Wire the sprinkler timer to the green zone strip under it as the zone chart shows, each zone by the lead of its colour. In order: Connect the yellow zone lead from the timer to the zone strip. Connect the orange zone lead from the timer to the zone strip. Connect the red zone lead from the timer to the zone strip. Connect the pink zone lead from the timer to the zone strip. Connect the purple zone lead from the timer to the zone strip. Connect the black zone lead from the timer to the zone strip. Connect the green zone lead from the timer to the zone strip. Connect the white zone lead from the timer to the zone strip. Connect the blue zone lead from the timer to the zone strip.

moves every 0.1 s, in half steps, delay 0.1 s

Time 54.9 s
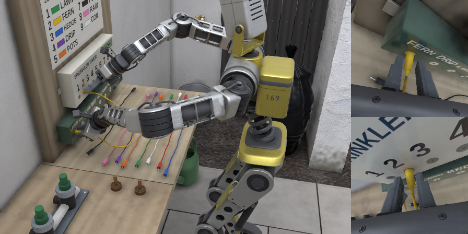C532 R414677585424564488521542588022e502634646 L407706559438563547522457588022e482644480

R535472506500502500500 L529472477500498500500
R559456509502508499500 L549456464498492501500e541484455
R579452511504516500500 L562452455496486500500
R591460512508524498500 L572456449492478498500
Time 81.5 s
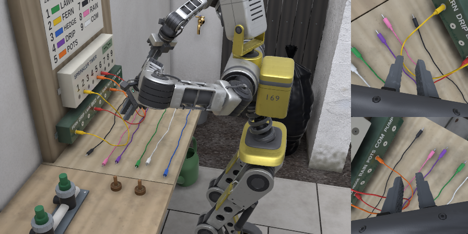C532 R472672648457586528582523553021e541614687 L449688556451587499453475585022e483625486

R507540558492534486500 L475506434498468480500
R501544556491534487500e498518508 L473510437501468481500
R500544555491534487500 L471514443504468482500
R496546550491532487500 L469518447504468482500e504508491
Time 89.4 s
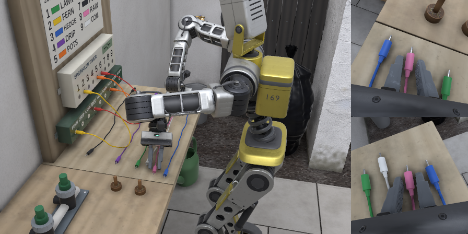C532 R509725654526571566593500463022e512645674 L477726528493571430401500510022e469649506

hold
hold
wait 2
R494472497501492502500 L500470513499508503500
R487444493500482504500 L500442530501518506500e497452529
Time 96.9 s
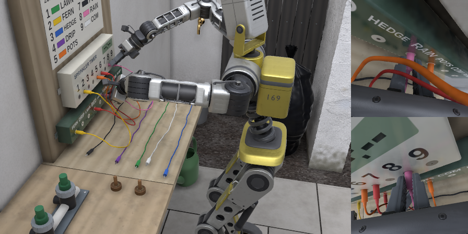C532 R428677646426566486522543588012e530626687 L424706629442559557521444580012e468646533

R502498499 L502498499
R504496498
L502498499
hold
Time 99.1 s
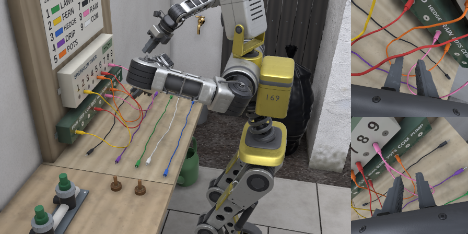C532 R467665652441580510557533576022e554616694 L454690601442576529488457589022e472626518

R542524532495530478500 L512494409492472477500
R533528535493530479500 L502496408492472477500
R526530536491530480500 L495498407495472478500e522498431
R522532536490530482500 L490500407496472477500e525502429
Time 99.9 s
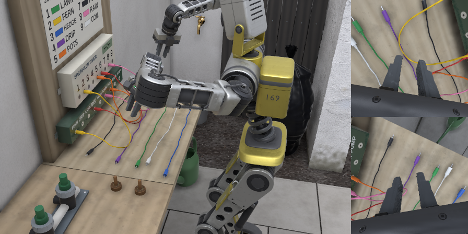C532 R480677667474595518591518538025e555620696 L454689561464593502441475577025e481627489

R504542532485528485500 L477514424503470480500
R501544531484530488500 L475518429505472479500
R497546527485530490500 L476522436506472478500
R494550522484530491500e485530506 L475528445507470480500
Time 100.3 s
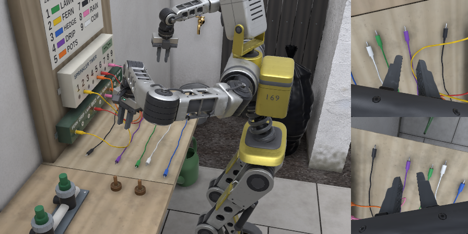C532 R481686674487599510598511515025e554624698 L449692544480598499422485561025e486633478

R490556519484530491500e484540509 L474536457508470482500
R486564512482530492500e478540505 L475550470508472482500
R482574505483528493500 L477562483509472484500
R481582494486524496500 L482574501509476488500e484518513
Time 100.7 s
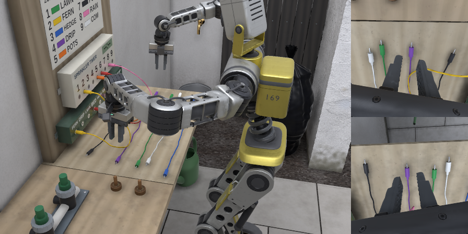C532 R479699678496600499599504491025e550632699 L444700535495600503409495541025e488638474

R483584486489518497500 L489580513507482492500
R487570484493510499500 L496568518504490495500
R491550484 L500550516
R497526490 L501526511
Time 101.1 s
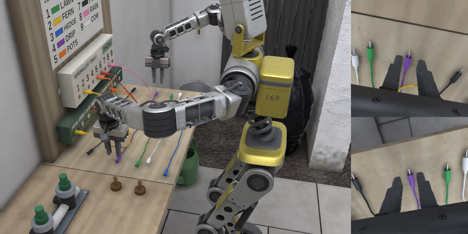C532 R476716676498600491597500477025e543639698 L441716536502600508404500528025e484643478

R500508496500500500500 L502508504500500500500
hold
hold
R496506484500502500497 L503508519500498500497
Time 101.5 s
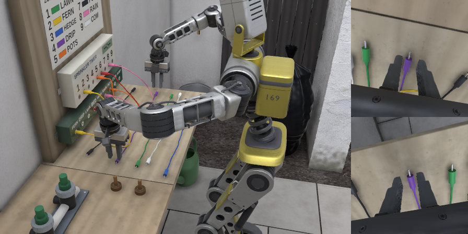C532 R475720675498600491597500477025e542640698 L442719537502600508404500528025e483644479

R492516468 L508518535
R493526474 L505526527
R496528489 L504528511503500501500
R501524497 L502524504
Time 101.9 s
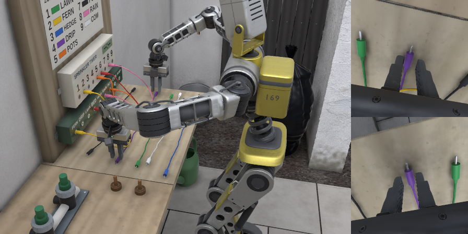C532 R474724670498600491597500476022e539641696 L443724542502600508404500527022e481645482

R499518498 L500518500
R500510500 L500510500
hold
hold
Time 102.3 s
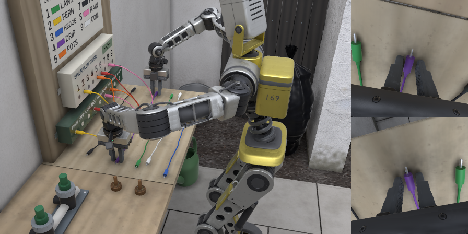C532 R474727670498600491597500476022e538643696 L443727543502600509404499527022e480647482

R500500500501500502478 L500500500500500500478
hold
hold
hold
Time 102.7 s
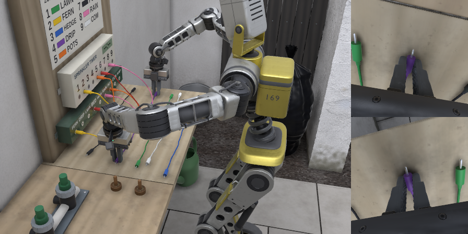C532 R474727670497600491597501476012e538643696 L443727543502600509404499527012e480647482

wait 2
R511474494 L512474500
R527452487 L529452498
R557454483 L559454491e529476466
R582474478 L583474484
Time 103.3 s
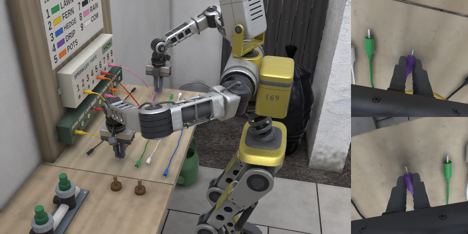C532 R478720668497600492597501476012e541640698 L447720542501600509404499527012e482645480

R592488477 L591488480
R592496477 L590498478
R586504478501500497500 L584506479
R574512480e556526515 L575512482
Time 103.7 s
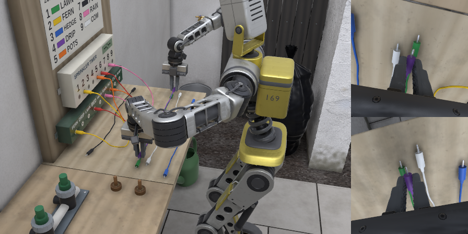C532 R498718663497600492597501476012e557640703 L467718538501600509404499527012e491644470

R559522486499500498500e544532510 L559522486
R543532490e531528506 L541530491
R524534494e510518501 L524534494
R512530498500500500513e500506500 L510530497499500498513
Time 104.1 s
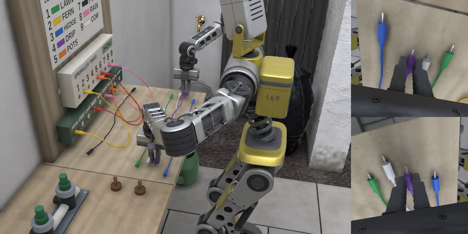C532 R510723660497600491597500476012e566646705 L478723535502600509404499527012e497647464

R504518500e497504499 L504518498
Re497500499 L500506500500500500500
hold
R500498500502500499500 L498498501498500501500
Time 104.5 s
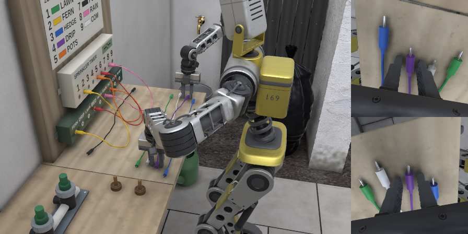C532 R510727660497600492597501476025e566647705 L479727535502600509404500527025e497648465

R500492500516500496500 L500492500484500504500
R499484498530500493500 L500484500471500509500
R497482499535500490500 L498482501465500510500
R498484501537500489500 L498484501462500509500
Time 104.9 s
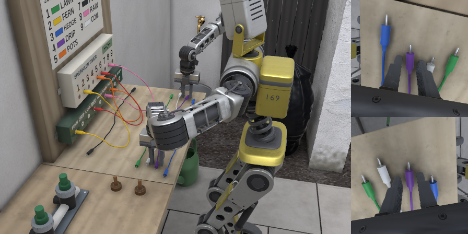C532 R510724660501600506597500476025e560645704 L479724535498600494404499527025e492646469

R500486500538500491500 L501486502462500509500e438474579
R499488498538500491500 L501486502462500509500e444474581
R499488498536500492500 L500486500463500511500e452484583
R500488500535500490500 L500488500465500510500e460490581
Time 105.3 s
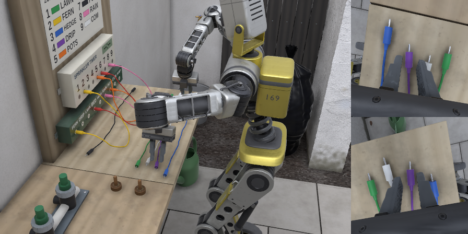C532 R510721660509593535597500476025e542641698 L479721535490593466404500527025e479641486

R502488499537500489500 L500490500464498508500
R500488500538500491500 L500490500462500509500
R500490500536500492500 L500490500462500509500
R500490500534500491500 L503490501466500509500
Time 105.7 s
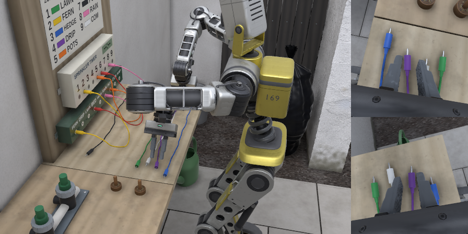C532 R510719660515579559597500476025e526639687 L479719535484579441404500527025e471640505

R501494497521500493500 L501494502481500506500
L500498500
R500500500
hold
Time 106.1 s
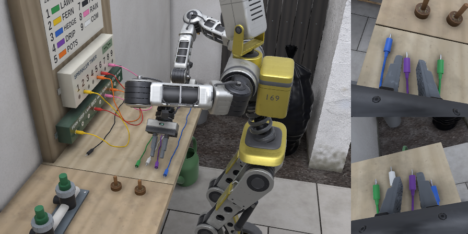C532 R510717659518570569597499475025e518641680 L479718535481571432404500526025e469641515

R501502502500502500497 L500500500500498500497
R501506502498510501500 L499506498499488498500
R502514504498518501500 L498514496499476498500
R502526504498518501500 L498524496500476500500
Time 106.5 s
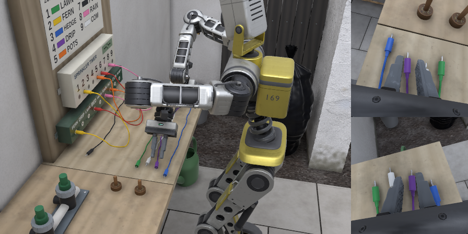C532 R510718660521571567596500470022e518641681 L479718535486570430402501520022e468642515

R502534504500516500500 L499532498500482500500
R501530502 L500530500500490500500
R500522500 L500522500
L500512500
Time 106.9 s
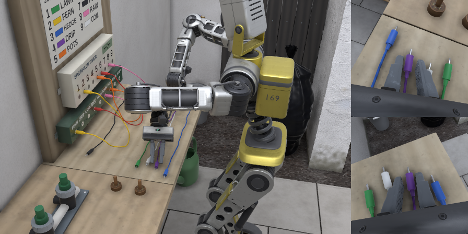C532 R511725661527571565592499462022e518645681 L479725535494570429400501509022e468646514

hold
R500500500
R500500500501500502478 L500500500500500500478
hold
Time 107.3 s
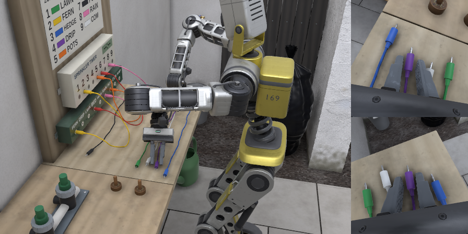C532 R511725660527571565592500462022e517646680 L479726535494570429400501509022e468647515

hold
hold
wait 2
R494472489499492503500 L498468508502510504500
R488442477500480504500e495456487 L495438516501520506500
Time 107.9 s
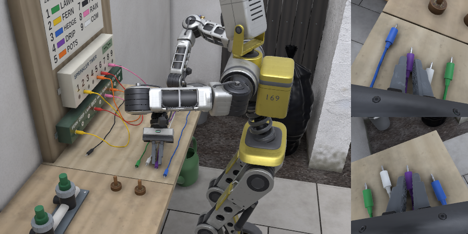C532 R511725660526571566593500463011e517646680 L479725535493570429400500510011e468647515

R479430470501472506500 L492426518501528506500
R473434467504468507500 L486430521502532508500e511430519
R468440463502466508500e486440462 L480434522502534508500e516420521
R468446463500466509500e491436459 L479440520502534508500e516434509
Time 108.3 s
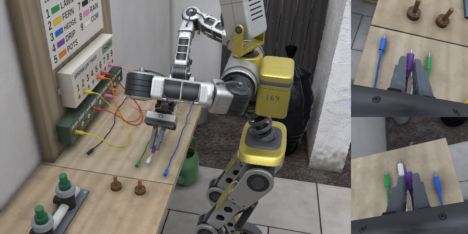C532 R505710653507571570599506484011e516636676 L476709539474571434405494531011e469636517

R468452463500466509500e496450468 L478444519503536510500e517454493
R465456462500466509500 L477448520505536509500e514470479
R465458465500466509500 L475450521504534507500e513474474
R462460464499466510500e508456477 L474452519504534507500
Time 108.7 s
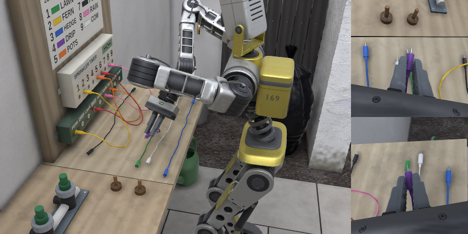C532 R498700645484571569599513510011e514625669 L472697544453570446418487555011e473624516

R462462464498466508500e513446474 L474454519507536508500
R462462464498466508500e515456482 L472456520507536508500
R462464464498466508500e515470494 L470458521506534506500
R460466465495466507500 L470460521507534505500
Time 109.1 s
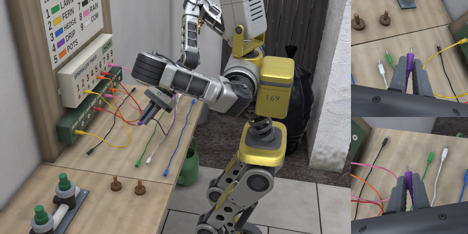C532 R490691637462570561592519535011e517615664 L466687548437569464436481574011e477618508

R457466462495466507500 L469460522509536504500
R457466462496468509500 L466460521509536504500
R455468463495468507500 L464462522507536505500
R453468464495468507500e510504522 L462464523507534505500
